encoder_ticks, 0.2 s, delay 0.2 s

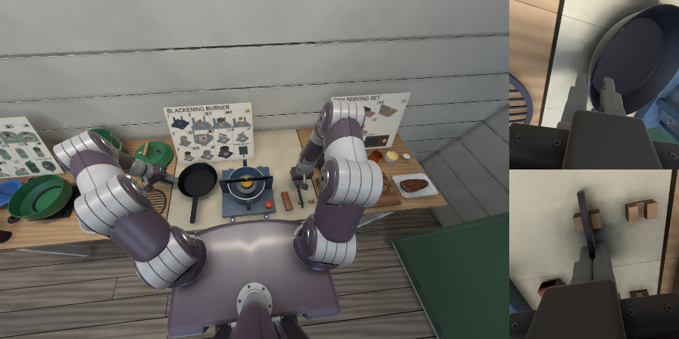R joints 13 33 41 97 -1 9 -12, 377 -261 27, -1 0 -100, 0 -100 0, 6. L joints 37 46 30 75 33 49 -55, 425 351 65, 7 -47 -88, 13 -87 47, 19. Torso joints 724. Base. Camera 10 -6 805, 51 -5 -86, -10 -100 0
2194,2423,2510,3156,2035,2155,1912,6,2473,2568,2395,2898,2429,2602,1418,19,724,0,0,2048

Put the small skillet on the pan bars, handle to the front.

2173,2284,2468,3244,2040,2245,1927,0,2473,2568,2395,2899,2429,2602,1417,19,724,0,0,2048
